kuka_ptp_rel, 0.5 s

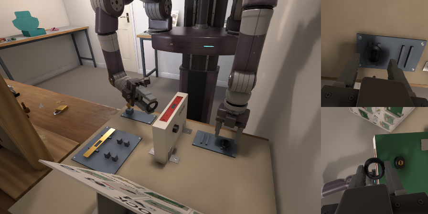R joints 15 59 38 86 -76 -83 78, 466 -73 179, 47 87 -13, 7 -18 -98, 40. L joints 2 35 60 73 0 12 -11, 400 199 54, 1 0 -100, -16 -99 0, 58. Torso joints 830. Base. Camera 892 138 491, -77 -31 -56, -36 93 -3

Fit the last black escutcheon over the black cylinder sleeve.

R: PTP_REL {A1 -1.54, A2 20.95, A3 -14.91, A4 -23.75, A5 -23.80, A6 -0.27, A7 25.90}
R: GRIP(30.2)
L: PTP_REL {A1 -0.04, A2 -0.16, A3 0.10, A4 0.15, A5 -0.08, A6 -0.14, A7 0.12}
